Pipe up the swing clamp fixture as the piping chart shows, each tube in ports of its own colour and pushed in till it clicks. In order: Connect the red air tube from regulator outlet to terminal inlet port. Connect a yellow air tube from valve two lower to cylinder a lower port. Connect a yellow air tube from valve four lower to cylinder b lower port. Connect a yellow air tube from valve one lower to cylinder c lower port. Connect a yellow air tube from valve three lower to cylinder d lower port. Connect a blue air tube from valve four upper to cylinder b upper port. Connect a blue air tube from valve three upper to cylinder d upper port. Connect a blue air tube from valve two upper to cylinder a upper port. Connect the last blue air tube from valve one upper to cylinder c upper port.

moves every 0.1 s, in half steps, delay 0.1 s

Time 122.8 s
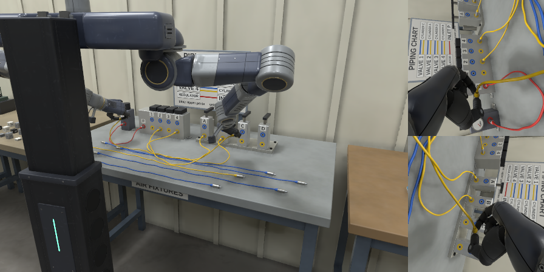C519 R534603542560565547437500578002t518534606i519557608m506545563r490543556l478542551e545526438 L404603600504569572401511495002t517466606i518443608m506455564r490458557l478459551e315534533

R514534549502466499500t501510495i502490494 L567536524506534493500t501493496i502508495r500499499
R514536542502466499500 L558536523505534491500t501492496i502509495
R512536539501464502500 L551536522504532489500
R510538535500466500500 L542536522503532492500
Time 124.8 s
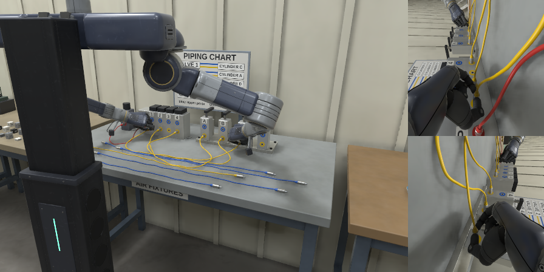C519 R541621567529565571407500538002t518534607i518557608m507545563r490543557l478542551e542554454 L431621617545563563412520543002t518466606i519442608m506455563r489457557l478459552e341558545

R501498506 L501498506
R502498504 L500498504
L501498502
hold
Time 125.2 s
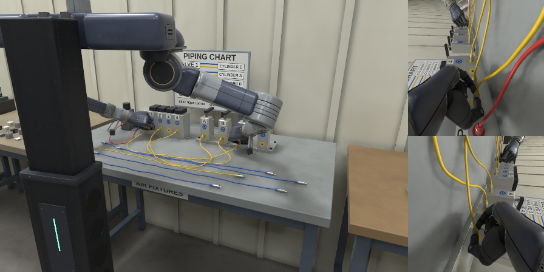C519 R542621569529565571407499538002t518534607i518557608m507545563r490543557l478542551e542554455 L431621618545563563412520543002t518466606i519442608m506455563r489457557l478459552e343558545

Li500505498m500500501
Lt500496498i500506497r500500499
Rt500505497i501494497r500499500l500499501 Lt500493497i501508496
R500498500t501509495i502491495 Lt501487493i503513492r500501500
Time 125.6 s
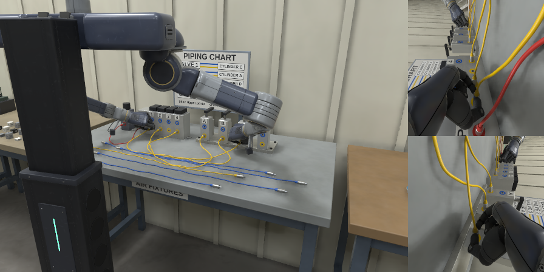C519 R542621569529565571407500538002t518534607i518557608m507545563r490543557l478542551e542554455 L431621618545563563412520543002t518466606i518443608m506455564r490457556l478459552e343558545

R501498502t501510495i502490494 L499498503t502481489i504519488
R503498505r500501499l500501499 L500500504t502480488i504520487
R503500507t500511494i502489493 L502500508t502479487i505520486m500500499r500499499
R506500508t501514493i503487492m500500499 L503500512
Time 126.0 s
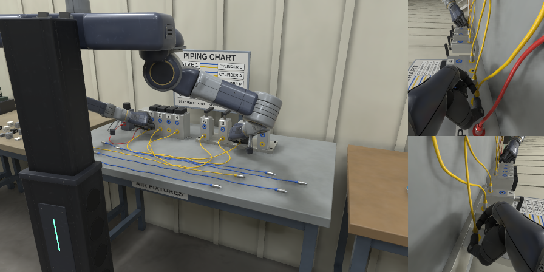C519 R542621569528565571407499538002t519534606i518557608m507545563r490543556l478542551e542554456 L431621619546563563412520543002t518466606i519443608m506455564r490458557l478459552e344558546

R508500512t500516491i503485491 L502500514i504520486l500499499
Rt501518490i504483490 L502500513
Rt501514492i503486492 L502500513t501484491i503516490
Rt500505498i501495498 Lt500494497i501506497l500501501
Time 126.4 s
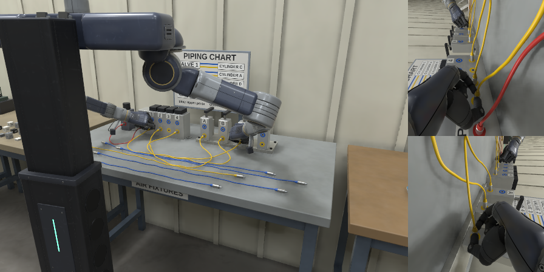C519 R542621570528565571407499538002t518534606i518557608m507545563r490543556l478542551e542554458 L432621619546563563412521543002t519466606i519443608m506455563r490457556l478458551e345558546

Rt500499500i500501500 L502502508t499501500i499499500
R504502503t500497500i500502500 L499500503t499503500i499498500
R498500496t500496502i499504500 L499500498t500505502i499496500
R494498492t500497500 L497500493t501503500
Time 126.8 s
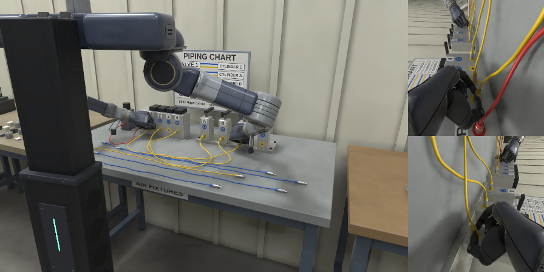C519 R543621571529565571407500538006t519531607i518559608m507545563r490543556l478542551e542554458 L432621621545563563412520543005t518469606i518441608m506455563r490457556l478459552e345558546

R493496486t500498500i499505500m500500502r500499501l500500501 L493498486t500504501i499496500m500500501r500500501
R491500471502502499500m500499506r500498503l501498503 L484500472500496500500t500503500i500496500m500501505r500501502l501502503
R488502461502506499500t499500500r500497504l501497504 L478504464500494500500t499501500m500502507r500502506
R489502472m500500506r500498506l500499503 L485502474500496500500t499499500i500499500m500501507r500501503l501501505
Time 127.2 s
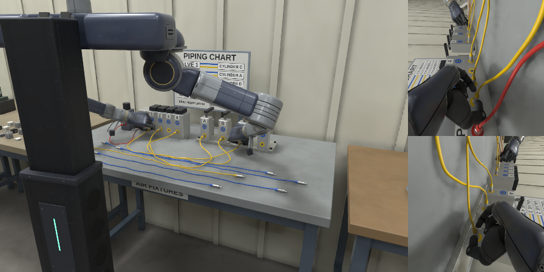C519 R541622566530564571408500540009t518530606i518564608m507544568r490541559l478540554e542554452 L429622616544563565411520541011t518472607i518436608m506456567r490458559l478461554e339559543

Rm500500506r500500504l500500502 Lt499498500m500500506r500501506
Rr500500504l500500502 Lr500501505l501501503
Lm500500503r500502503l500500502
Rm500500501r500500502l500500502 Lr500500502l500500502
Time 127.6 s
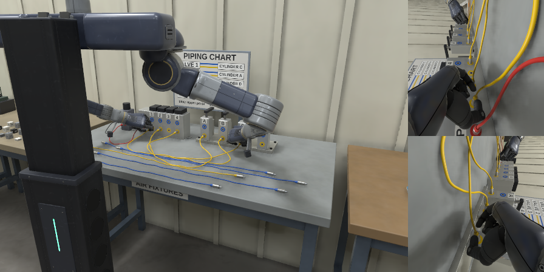C519 R541622565531564570408500540009t518530606i518564608m507543573r490540564l478540556e542555451 L429622615543563565411520540009t517470607i518436608m506457573r490460565l479461558e338559543

Rr500500502 Lr500500501
R498496496l501500502 L496498495
R498496496 L496498495
hold
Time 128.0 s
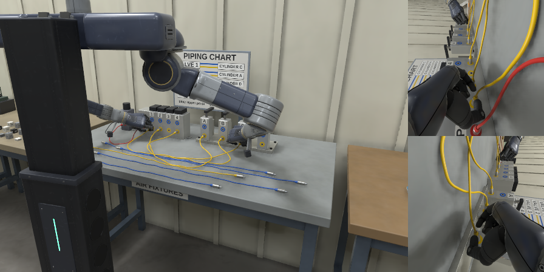C519 R541622564531564570408499540009t518530606i518564608m507543574r490540566l479540558e542554450 L429622614543563565411520540008t517470607i518436608m506457574r490460566l478461559e338559542

Rl500499501
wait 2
R492500493t500505500i501495500 L500498491t500495500i500505500
R486500489 L501498484
R488498493i501495500 L500498487i501505500
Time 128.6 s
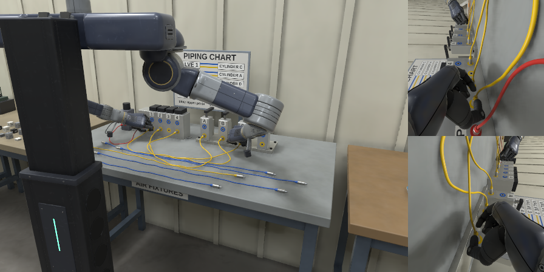C519 R540622564531564570408500540005t518532606i518562608m507543574r490540566l478539559e541554449 L429622613543563565411520540005t517468607i518438608m506457574r490460566l478461559e337559542

R494498496i500495500 Li501506500
Rt500501500i500495500
R500500500t500502500i501495500 Lt500498500i500506500
R502498504t500503500i501495500 L501498502i500505499
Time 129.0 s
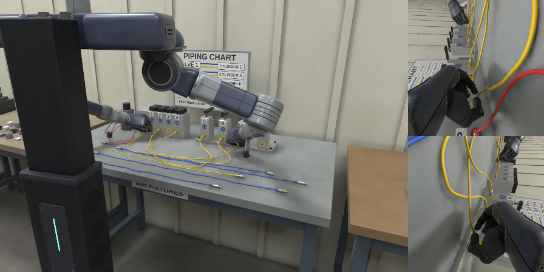C519 R539622563531564570408500540000t518535607i519556608m507543574r490540566l478539559e541554449 L429622612543563565411520540000t517465607i519445608m506457574r490460566l478461559e337559542

R502496508t500503500i501495499 L502498508t500497500i501505499
R502496510t500503500i501495499 L502496510t500497500i501505499
R505494511t499504500i500495499 L502494513t500496500i501505499
R508494512500502500500t499500500i500499499 L502494514t500500499i500501499
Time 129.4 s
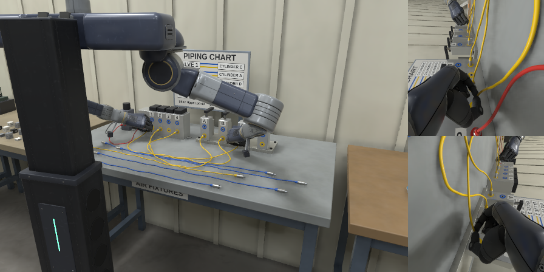C519 R539622564530564570408499540000t518538606i520551608m507543574r490540566l478539559e542554451 L429621613543563564411520540000t518463607i520449608m506457574r490460566l478461559e338558543

R509496514t500508495i501492494m500500499r500500498l501501499 L501496517t500491495i501508495m500500499r500500499l501500499
R512498516t502516490i504485488m500500497r500500497l501500497 L502498519t502484490i503514489m500500497r500500497l501500497
R512498516t502521487i504480485r500500497l501500497 L503500521t503478486i504519485
R512498516m500500497r500500497l501500497 L503498521m500500497r500500497l501500497
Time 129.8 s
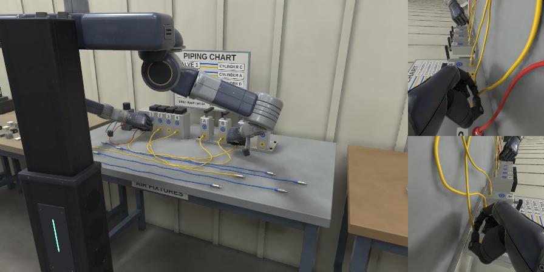C519 R540621565530565570408499540000t519538605i520552607m507544572r490540564l479539557e542554452 L430621614544563564411520541000t518462605i520450607m506457572r490460564l479461557e340558544

R510500517m500500497r500500497 L507498519i504518486m500500497r500500497l501499498
R510500515m500500497r500500497l500500498 L505500515m500500497l501499498
Rm500500497r500500497l500500498 L502498519m500500497r500500497l500500498
R511498515m500500497l500500498 Lm500500497l500500498
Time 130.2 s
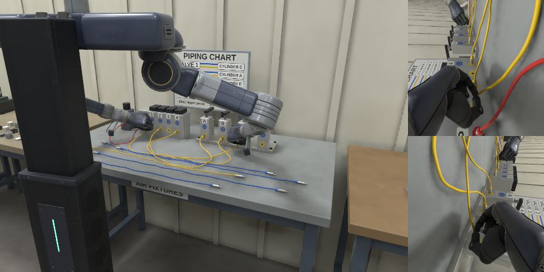C519 R540621566530565570408499540000t518538606i519551608m507544568r490540561l479539555e542554453 L430621615544563564411520541000t518462605i520450607m506457569r490460561l479460555e340558544

Rm500500497r500501497l500501498 Lm500500497r500499497l500500498
Rm500500497 Lm500500497l500499498
Rm500501498l500501499 Lm500500497r500499498
Rt503520487i505481485 Lt502479487
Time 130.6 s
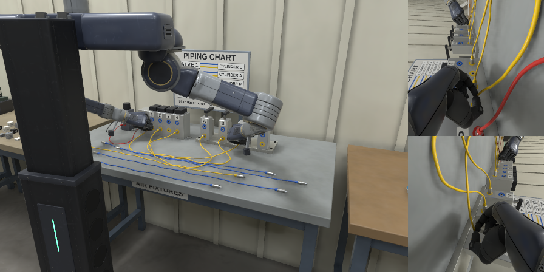C519 R540621566530564570408499540000t518538606i519551608m507544564r490541558l479540552e542554453 L430621615544563564411520541000t518462605i520450607m507457565r490459558l479460552e340558544

R509498514t502514492i503488490m500500502r500500501l500500501 L501498517t501486492i502511492m500500502r500500501l500500501
R508498512t500501499i500503497m500497504r500498503l500499504 L501498515t500498498i500496498m500500507r499499504l500501503
R505498506t499491502i498514500m500499506r500500505l500499507 L500498509t499508502i498486501m500500506r500501505l500501507
R501496502t499489503i498515501r500500505 L499494503t499511503i497484502m500500506
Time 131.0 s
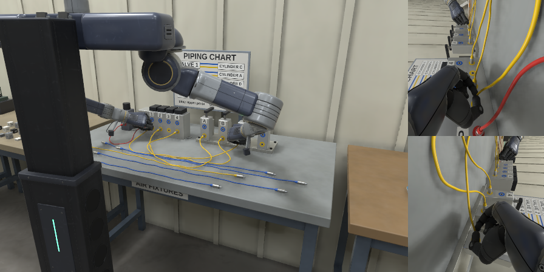C519 R541620566531564570409499541000t519538604i519556606m507542568r490540561l478539556e542554453 L430621616543563565411520540000t519462604i519445605m507457569r490459561l478461555e340558544

R496488491t498487504i498512502m500500503r500500503 L494488492t498513504i497487502m500500505r500502504
R493480481t499492501i500504501m499501505r500500502 L487480486500498500500t497511503i499496500
R489472472500504500500t500498499r500500502 L480472476500494500500t499503500r500500502l501500501
R484468470501508502500t500501499i500499500 L467468473497488499500t500499499i500501500r500499501
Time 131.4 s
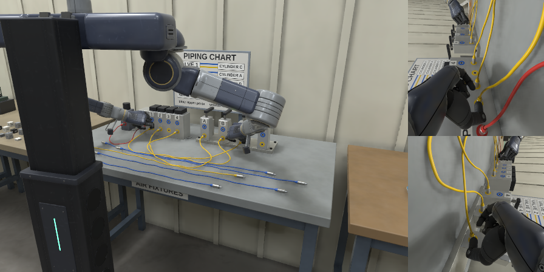C519 R540617564532564570409499542014t517526607i518567608m506543573r490540564l478539559e543550449 L428617614542563566410520538015t517475607i517433607m507457574r490461564l478461559e334556542

R482472471501514502500m500500501r500500502 L454472473497482499500t500497499r500499501
R481478474500520504500 L447480477497476499500r500499501
R478486477500524504500t500501500 L440488477496470500500t500499500
R476492478500526504500 L435492480496466500500
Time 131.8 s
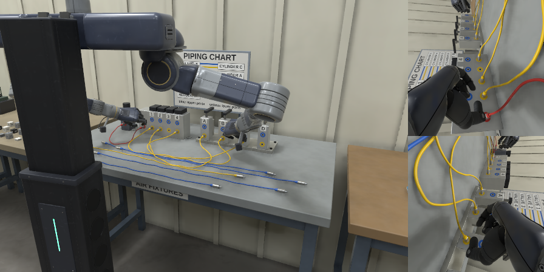C519 R536612558540565565416497554013t517527606i517567608m506543574r491540566l478539559e544544443 L416613608530565570405521521012t517472607i517433608m507457574r490460566l479461559e322552534

R476494478500526504500 L431494482495464498500
R476494478502526504500 L429494481493464499500
R476494483502528504500 L421494482494464501500
R475494485500528504500 L413494489496464502500
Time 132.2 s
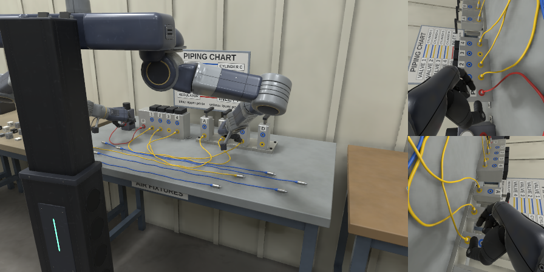C519 R531611553550566556429494570012t517528607i517566608m506543574r491540566l478539559e545539443 L400611605510568573403522493012t517472607i517433608m507457574r490460566l479461559e312551523

R473496491498526505500e510474540 L405496492494466501500
R474496492499526503500 L402494494494466501500
R475494494499528503500 L400494495495464503500
R477494493498528505500 L400494495495464503500
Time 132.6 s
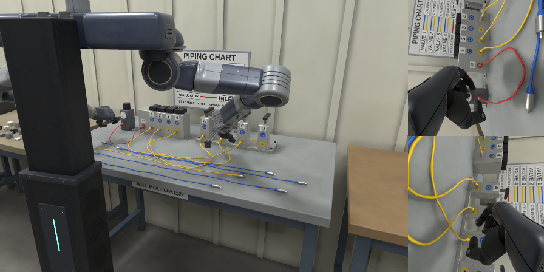C519 R526611551558568544446492584012t517528607i517566608m506543574r491540566l478539559e547536450 L377611604490571570408520466012t517472607i517433608m507457574r490460566l479461559e305548512

R478494491498528505500 L402494494495464503500
R477494489499528503500 L405494492494464501500
R474494488497526504500 L409494490492466502500
R474494488495526504500e498520537 L413494489492466502500
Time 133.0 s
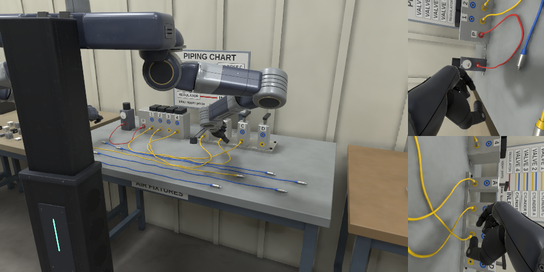C519 R521610549563571530464492593012t517528607i517566608m506543574r491540566l478539559e546540457 L356610602472574561420517442012t517472607i517433608m507457574r490460566l479461559e300544504

R476494487495528504500e494526538 L414494488492464502500
R477494484497528504500e492532535 L414494488493464503500
R477494484497526504500 L416494487491466504500
R479494483495528504500 L422494484490466502500
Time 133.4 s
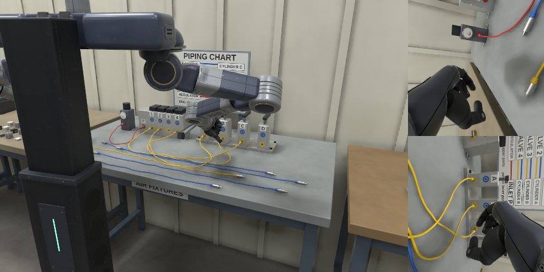C519 R516609545565574515484494599012t517528607i517566608m506543574r491540566l478539559e545546464 L336609599456577547438512422012t517472607i517433608m507457574r490460566l479461559e298538500

R479494483496528506500 L427492482492464502500
R481494483496526506500 L432492479492464502500e497476499
R483494484496526506500 L442492477491466500500e500476504
R485496483496526506500 L450494475492466502500e499478507
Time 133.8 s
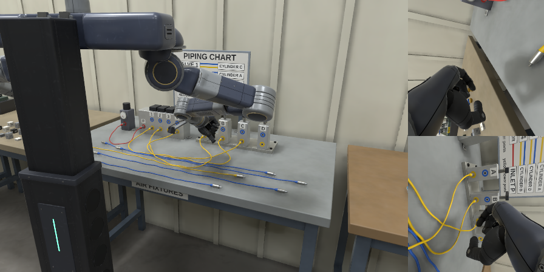C519 R511607542563578500505496600012t517528607i517566608m506543574r491540566l478539559e541553470 L321608594446579528461506408012t517472607i517433608m507457574r490460566l479461559e297532498

R487496482495524504500 L459496475492468502500e499484507
R489496485495520504500 L467494478492474502500e500490504
R493496490497514504500 L474494483494482501500e502494504
R496498491498510501500 L483498488496488500500e501494506
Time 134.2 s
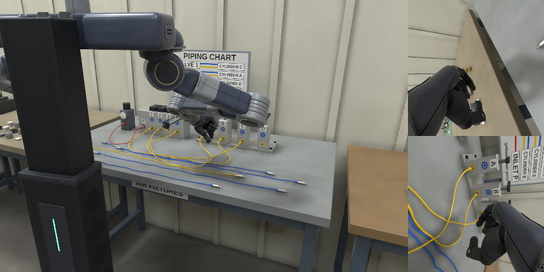C519 R509607538559580488520500598012t517528607i517566608m506543574r491540566l478539559e538559474 L312607589441580512480500402012t517472607i517433608m507457574r490460566l479461559e297530499

R497500495500506500500e497510508 L494498492498494501500
hold
R502498499
hold
